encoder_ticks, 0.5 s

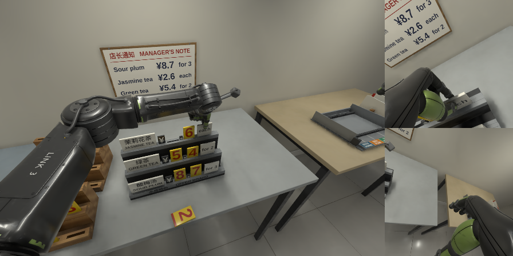R joints 138 67 -91 103 -84 98 -144, 412 -338 476, 0 0 -100, 100 0 0, 96, tips 15 -12 123, 21 106 124, 4 106 125, -13 107 122, -28 104 102. L joints 95 13 -94 72 55 -80 95, 646 43 220, 12 -11 -99, -87 -49 -5, 0, tips 15 -35 124, 17 -54 126, 6 -45 64, -10 -42 58, -22 -41 52. Torso joints 478. Base. Head 9 37. Camera 109 11 610, 79 12 -61, 15 -99 0
3621,2816,1010,3220,1096,3163,410,96,15,-12,123,21,106,124,4,106,125,-13,107,122,-28,104,102,3127,2194,978,2867,2675,1133,3128,0,15,-35,124,17,-54,126,6,-45,64,-10,-42,58,-22,-41,52,478,0,0,2048,2146,2472

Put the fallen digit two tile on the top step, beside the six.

3622,2816,1011,3221,1096,3163,410,96,15,-12,123,21,106,124,4,106,125,-13,107,122,-28,104,102,3152,2197,998,2870,2693,1111,3104,17,15,-25,124,15,-68,126,6,-44,69,-10,-41,63,-22,-39,58,478,0,0,2048,2145,2472
